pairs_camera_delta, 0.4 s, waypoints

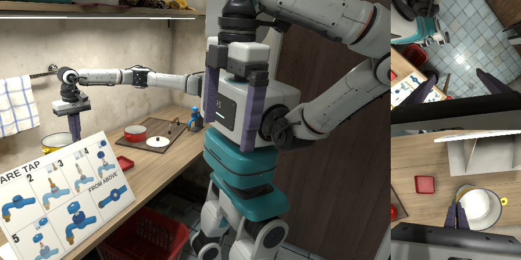R -486 35 1102, -6 91 41, -69 26 -67, 4. L 61 -2 526, -5 91 41, 43 39 -81, 128. Base. Camera 707, 5 -91 -41

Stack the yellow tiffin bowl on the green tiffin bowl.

R: position x=-3 y=+45 z=+21 rotation rx=-0.4 ry=+0.0 rz=+0.1 grip=-4 | L: position x=+0 y=+0 z=+0 | base forward=+0 left=+0 turn_left=+0.0
